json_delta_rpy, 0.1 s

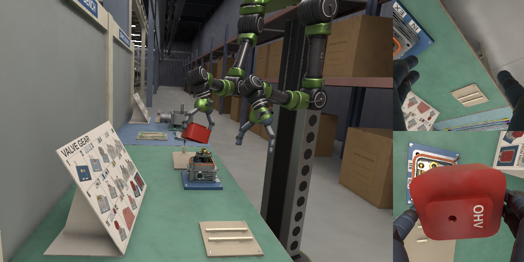R 534 57 222, 34 18 -92, 94 -12 33, 97, tips 0 -56 145, 12 58 147, -12 58 147. L 396 277 201, 21 4 -98, -49 87 -7, 111, tips 0 65 146, 12 -63 147, -12 -63 147. Base. Camera 1057 1037 437, -46 -87 -19, -89 46 6

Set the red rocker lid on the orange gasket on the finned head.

{"right": {"position": {"x": -1.5, "y": 5.4, "z": -6.6}, "rotation": {"roll": -2.7, "pitch": 4.9, "yaw": -2.0}, "grip": 0.65}}
